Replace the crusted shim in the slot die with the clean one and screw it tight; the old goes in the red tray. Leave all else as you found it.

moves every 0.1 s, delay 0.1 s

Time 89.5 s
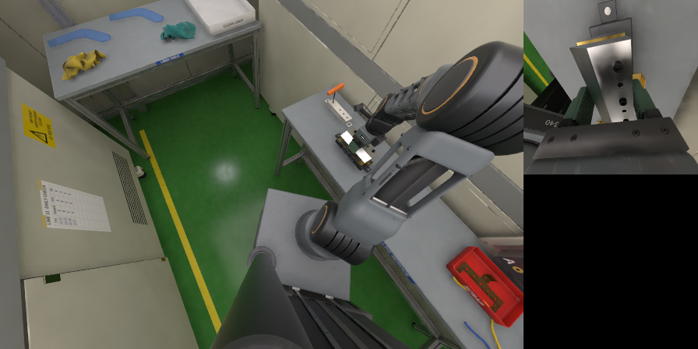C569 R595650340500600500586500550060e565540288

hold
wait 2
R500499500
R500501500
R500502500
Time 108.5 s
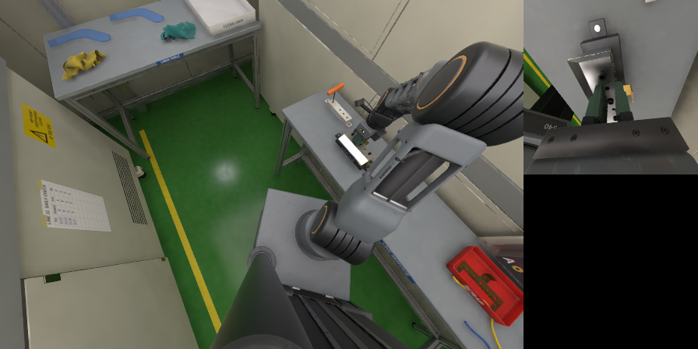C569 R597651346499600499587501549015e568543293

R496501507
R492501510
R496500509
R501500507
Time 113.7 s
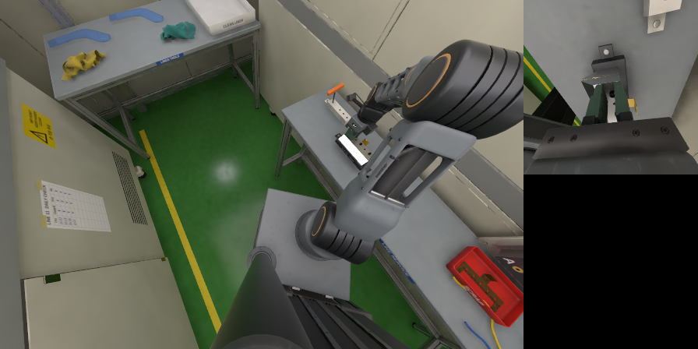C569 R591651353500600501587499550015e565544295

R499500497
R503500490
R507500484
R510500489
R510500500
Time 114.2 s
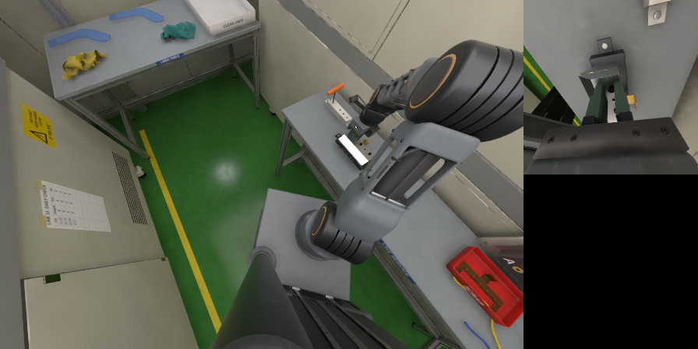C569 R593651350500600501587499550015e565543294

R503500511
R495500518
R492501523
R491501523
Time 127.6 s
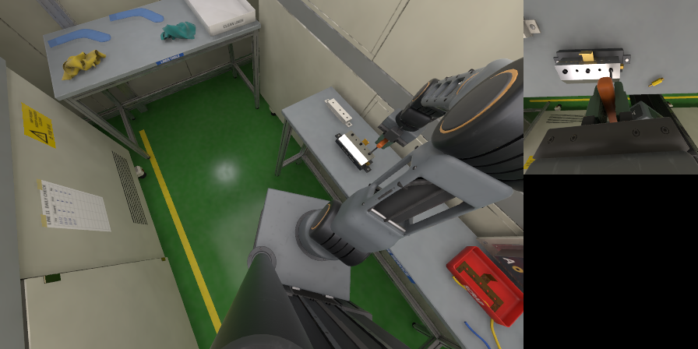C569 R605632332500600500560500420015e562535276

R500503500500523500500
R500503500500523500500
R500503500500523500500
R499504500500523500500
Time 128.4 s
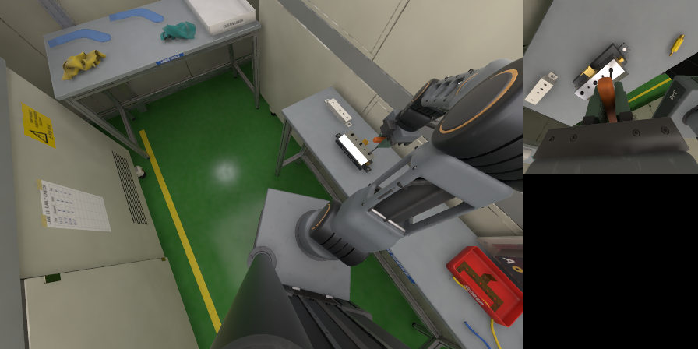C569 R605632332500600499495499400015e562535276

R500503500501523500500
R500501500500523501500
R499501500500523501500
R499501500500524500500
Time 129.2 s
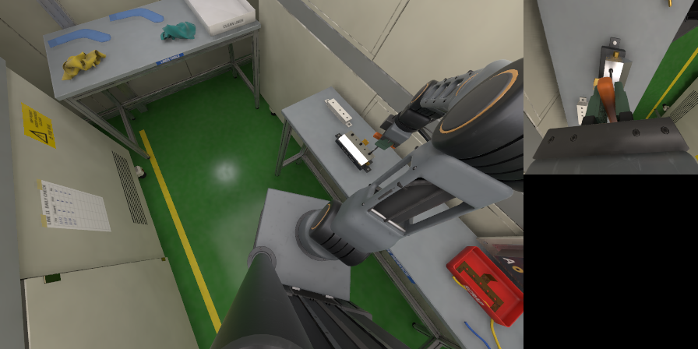C569 R605633331500600500433500425015e562535276

R499501501500510500500
R499501501500510501500
R500501500500509501500
R499501500500509501500
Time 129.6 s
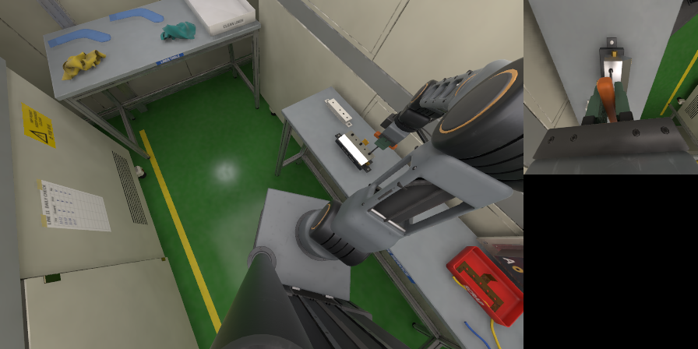C569 R604633331501600499423500436015e562535276

R500500500500500500500
hold
hold
hold
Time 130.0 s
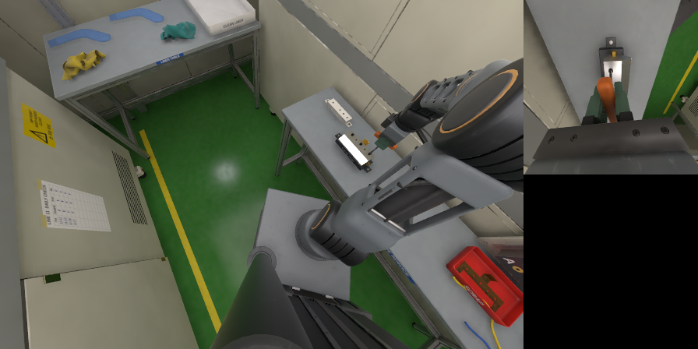C569 R605633331500600500422500437015e562535276

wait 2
R500497500500497500500
R500494500500493500500
R500494500501483501500
R499497502501474501500
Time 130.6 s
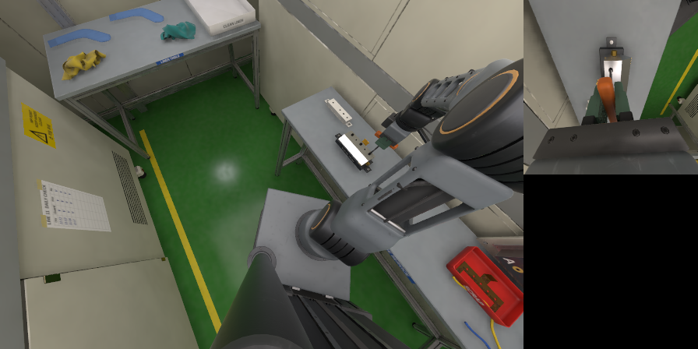C569 R604631331500600500425500434015e561535275

R497499507500470500500
R493500514500469500500
R487500523500469500500
R483500530500470500500
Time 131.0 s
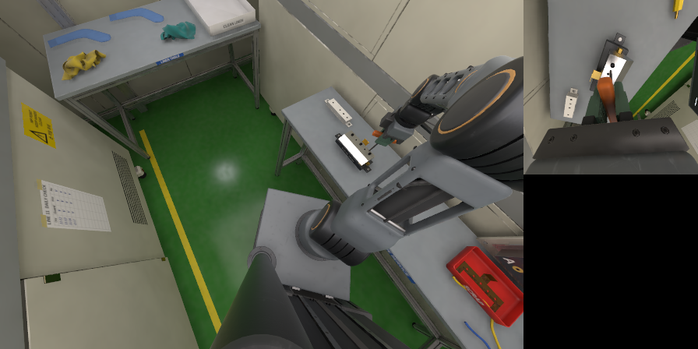C569 R603631334500600500460500408015e561535276

R481500533500470500500
R482500532500470501500
R486501526500470501500
R490501518500469500500
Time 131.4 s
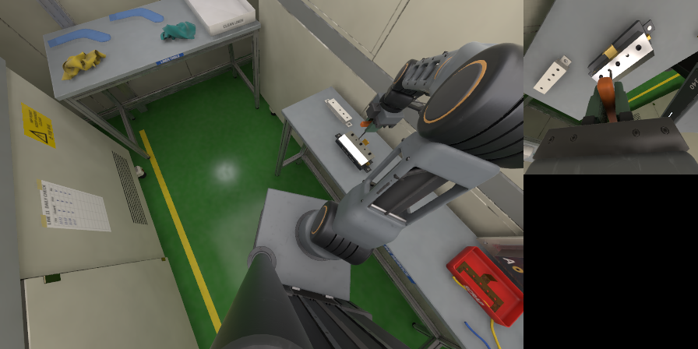C569 R595631348500600500506500400015e561537284

R495501509501469500500
R499501502501470501500
R500502500500471501500
R500503500500474500500
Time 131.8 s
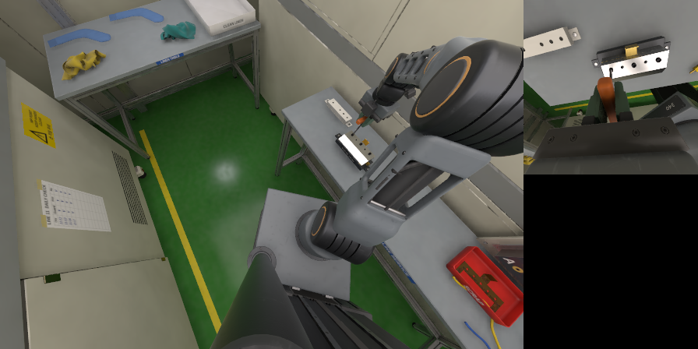C569 R592631353500600500551500414015e561539287

R500504500500485500500
R500504499
hold
R500505500499500500500
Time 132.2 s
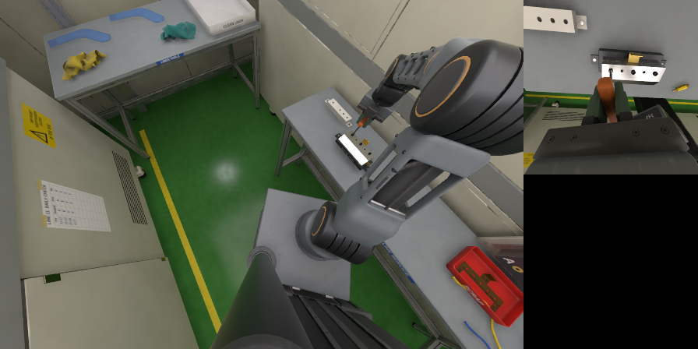C569 R592632353500600501571501429015e562539287

hold
hold
R500501499
R500499499
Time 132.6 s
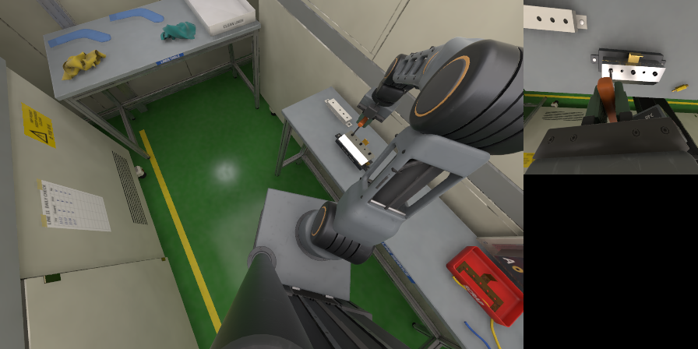C569 R592632353500600500571500430015e562539287

hold
R500501499
R500503500
R500504500
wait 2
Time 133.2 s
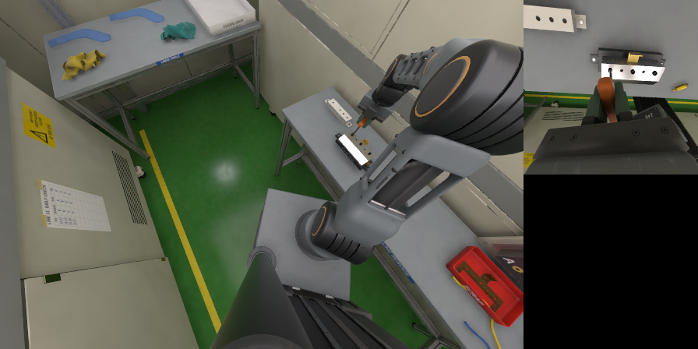C569 R592632353500600500571500429015e562539287

R500504500500511500500
R500503500500522500500
R500503500500525500500
R500503500500525500500
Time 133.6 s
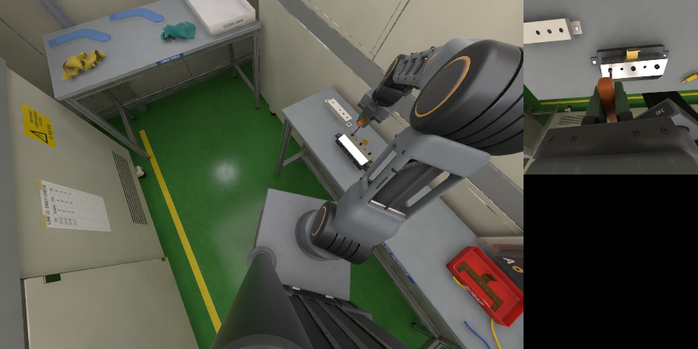C569 R592632353500600500555500416015e562539287

R500503500500526500500
R500503500500526500500
R501502500500526499500
R501502500500525499500
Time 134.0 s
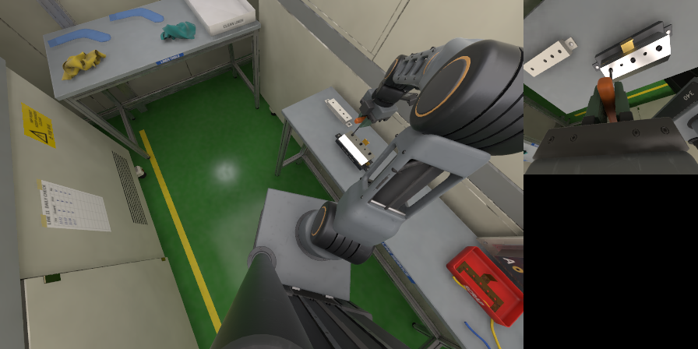C569 R592632353499600500520500402015e562539287

R501502500500525499500
R501500500500525499500
R501500500500526499500
R501500500500524499500
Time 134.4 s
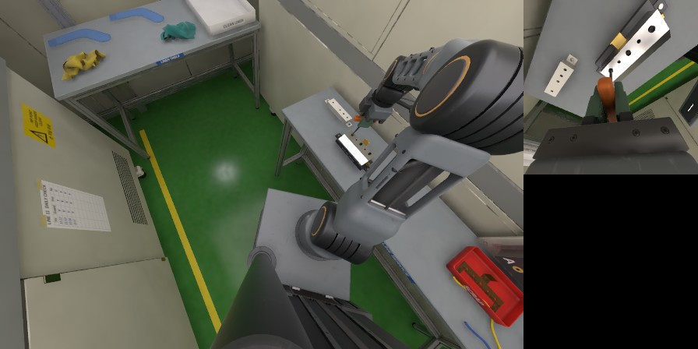C569 R592633353500600500482500402015e562539287

R501500500500515499500
R500500500500497500500
hold
hold
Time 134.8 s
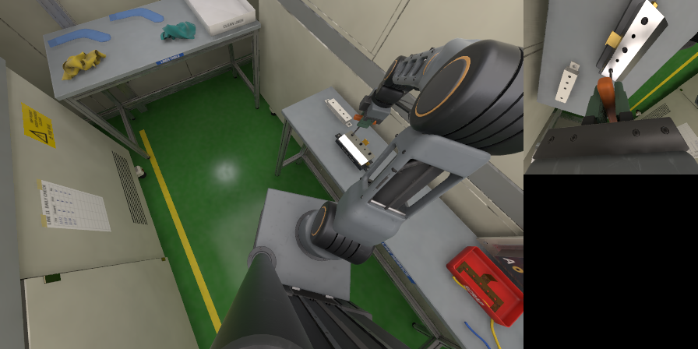C569 R592633353499600500471500404015e562539287

hold
hold
R500501500500507500500
R500501500500515499500
R500501500500519499500
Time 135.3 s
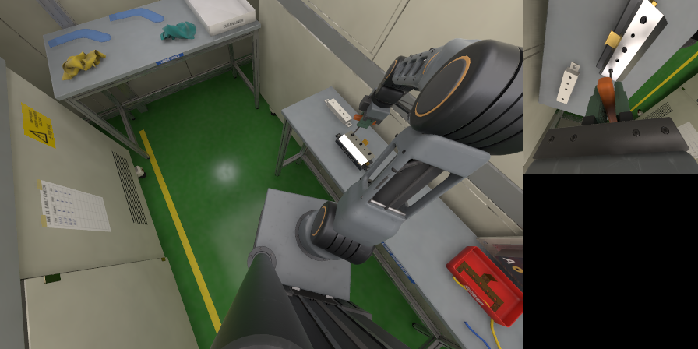C569 R592633353500600500465500406015e562539287

R500501500500519500500
R500501500500515500500
R500501500500510500500
R500500500500498500500
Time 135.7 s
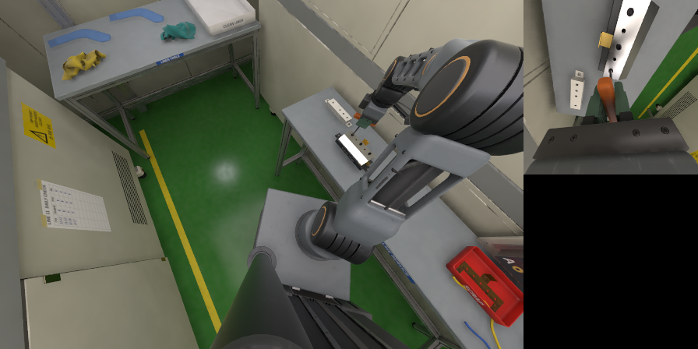C569 R592633353500600500445500416015e562539287

hold
hold
hold
hold
R500492500
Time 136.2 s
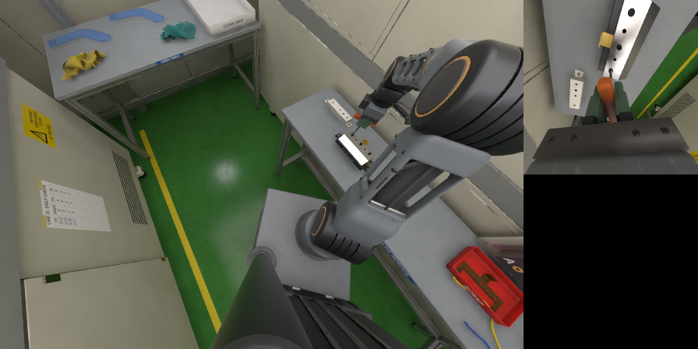C569 R592633353500600500448500415015e561539287

R498486502500498500500
R490488509500492500500
R481495519499484499500
R477502531499477499500
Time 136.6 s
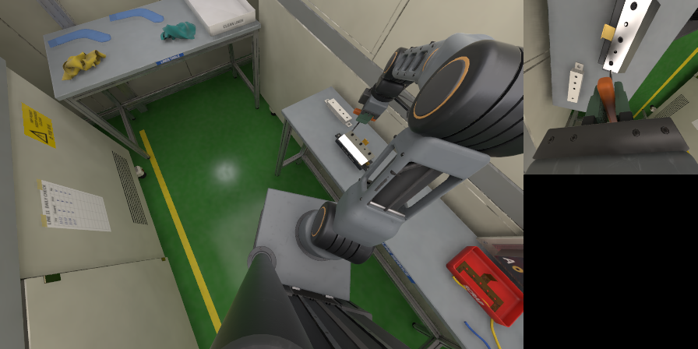C569 R589628356500600500455500411015e560538286

R478506539499472499500
R485508544499471499500
R491507548499471499500
R495507550499472499500
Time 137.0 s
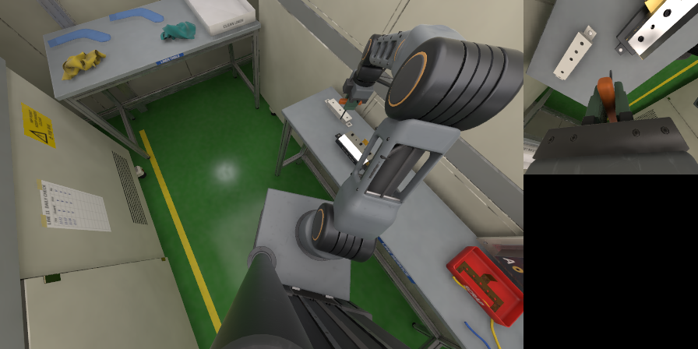C569 R580631373503600498496498400015e559544298

R498508550499473499500
R504507549499475499500
R510507546499477499500
R511509538500482499500
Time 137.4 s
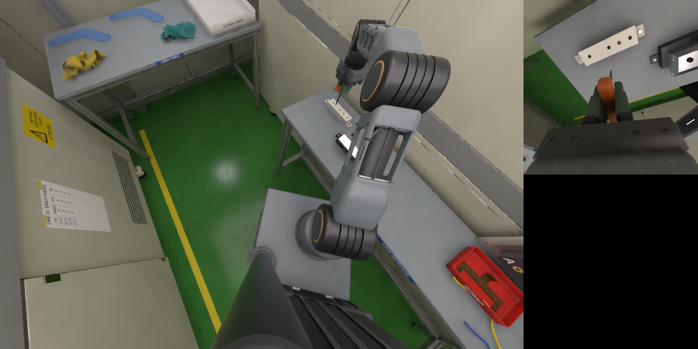C569 R580634395505600497535496407015e560558315

R509511529500487499500
R506513517500493499500
R503515506500498500500
R501509501
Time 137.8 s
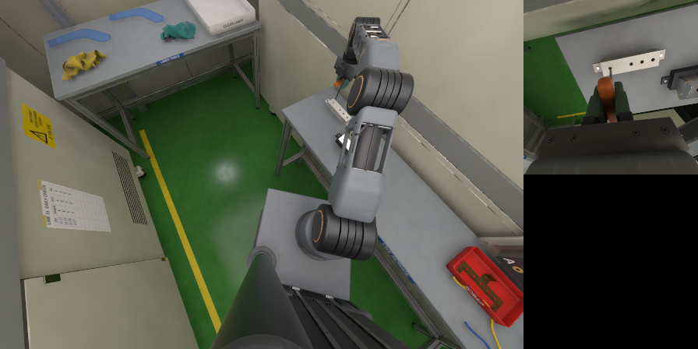C569 R583639406507600498550494414015e562574325

R501503500
hold
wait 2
R499501499
R499503499
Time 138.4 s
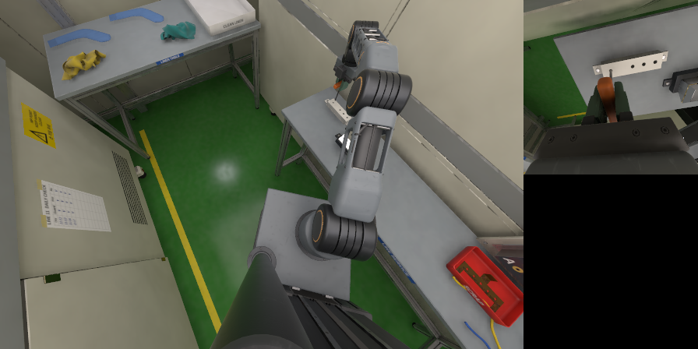C569 R584641406506600498550495414015e563575326

R498504499
R498504499
R498504499
R499504499
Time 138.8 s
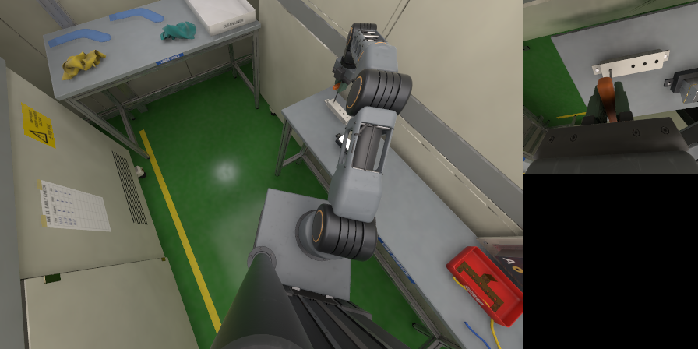C569 R583642405506600498550495414015e562575325

R499504500
R500505500
R500505500500500499500
R500505500
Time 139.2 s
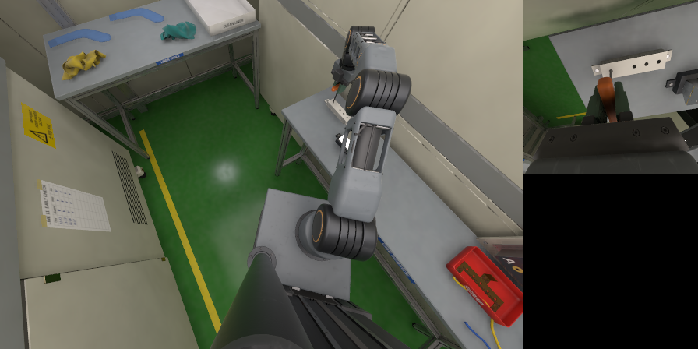C569 R582644405506600498550495414015e562575326

R499504500500500498500
R499504500499500497500
R499504501
R499504501499500498500
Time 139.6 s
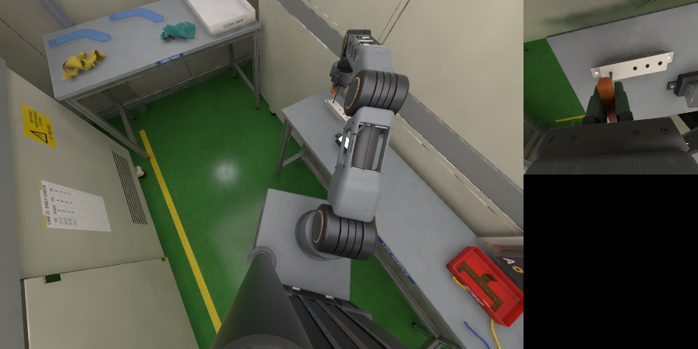C569 R582647405510600497550493414015e561576326

R499503500500500498500
hold
hold
hold
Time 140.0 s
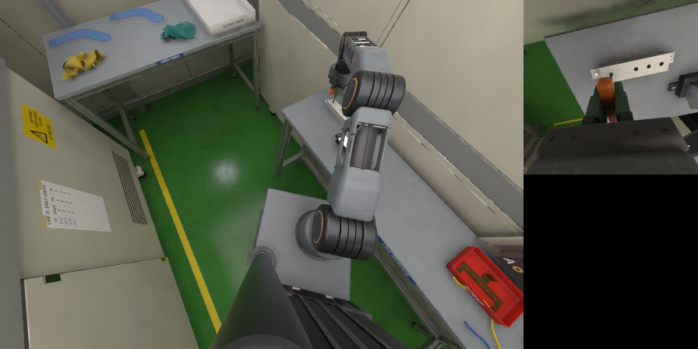C569 R582648405512599497550491414015e561576327

R500500500500500500515
hold
hold
hold
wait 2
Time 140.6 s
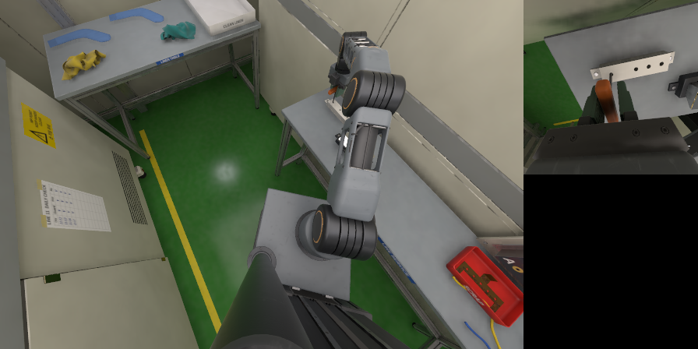C569 R582648405512599497550491414027e561576327

hold
hold
R499487501500500500540
R497474501
R495467499
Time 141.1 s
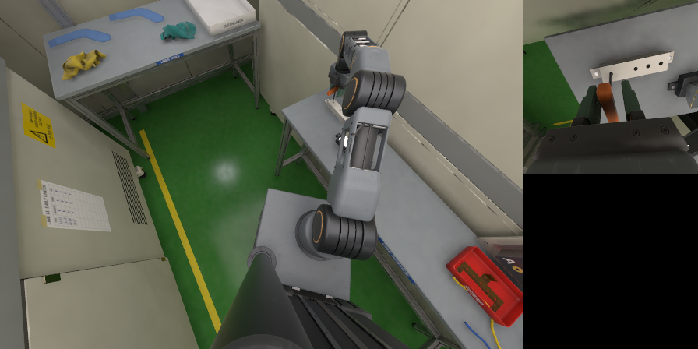C569 R582646405512599497550491414039e561576326

R493467497
R484472492
R476480486
R477486486
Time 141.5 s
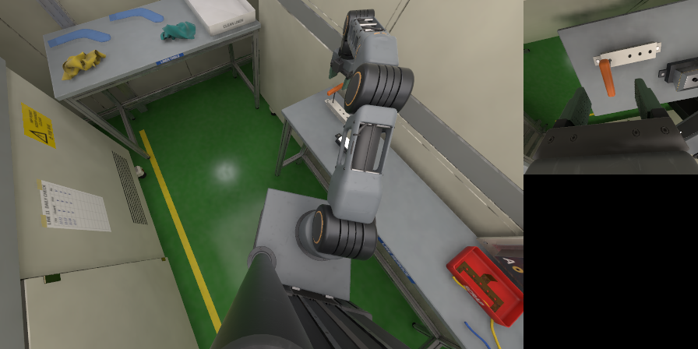C569 R577632404512599497550491414070e558569323

R484491490
R492496495
hold
hold
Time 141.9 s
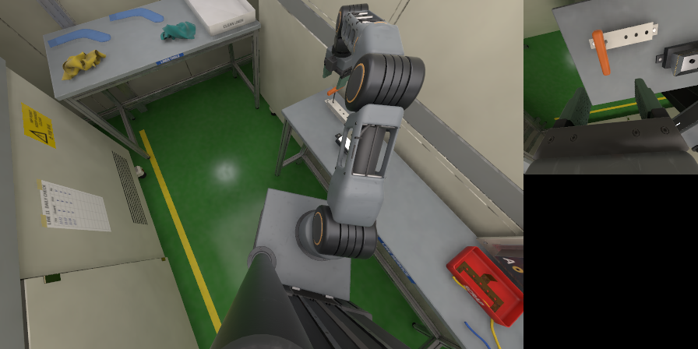C569 R570628399512599497550491414070e555561318

hold
hold
hold
hold
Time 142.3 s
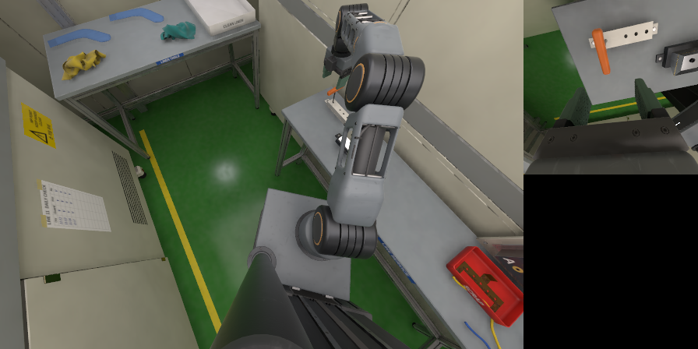C569 R570628399512599497550491414070e555561318

hold
hold
hold
hold
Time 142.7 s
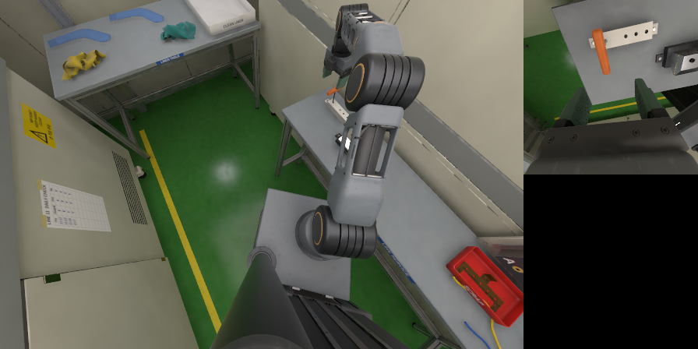C569 R570628399512599497550491414070e555562318

done
